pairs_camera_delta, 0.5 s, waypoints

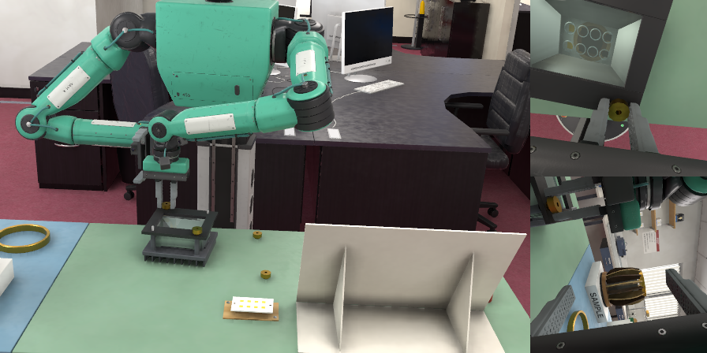R -346 -46 1845, -13 35 -93, 4 -93 -36, 110. L -256 69 1767, -5 93 35, -100 -7 6, 23. Base. Camera 805, 4 -93 -35

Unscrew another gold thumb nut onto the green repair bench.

R: position x=+0 y=+0 z=+0 rotation rx=+0.0 ry=+0.0 rz=+0.1 | L: position x=+0 y=-1 z=+0 rotation rx=+2.9 ry=-63.6 rz=-24.3 grip=-23 | base forward=+0 left=+0 turn_left=+0.0
